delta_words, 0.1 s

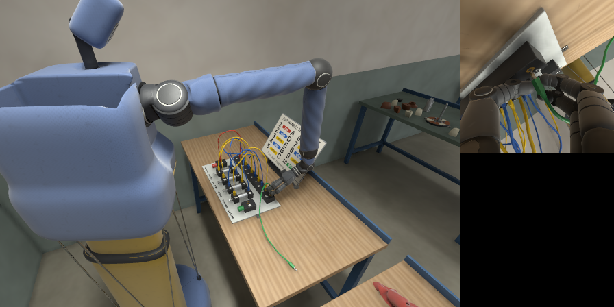R 192 922 952, -80 57 -19, -13 -48 -87, 4, tips 0 -15 159, 15 13 161, -15 10 161. Base. Camera 1847, -1 57 82, 100 2 0

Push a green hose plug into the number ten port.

R right 2 down 1 tipnear 1 close 4t500502499i500495499m500499499 B500500500
